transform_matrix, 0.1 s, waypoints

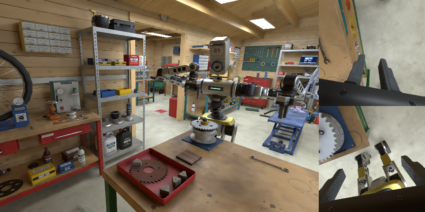R 283 -119 263, 0 0 -100, -31 -95 0, 110. L 245 441 212, 0 0 -100, -86 51 0, 28. Base. Camera 1425 363 500, -80 -54 -26, -57 82 3
right matrix: 0.952 -0.307 -0.001 0.283 -0.307 -0.952 0.002 -0.119 -0.002 -0.002 -1.000 0.263; gripper: 0.110
left matrix: -0.505 -0.863 0.002 0.245 -0.863 0.505 -0.002 0.441 0.001 -0.003 -1.000 0.212; gripper: 0.028
base: 0.000 0.000 0.000

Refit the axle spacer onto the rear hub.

done
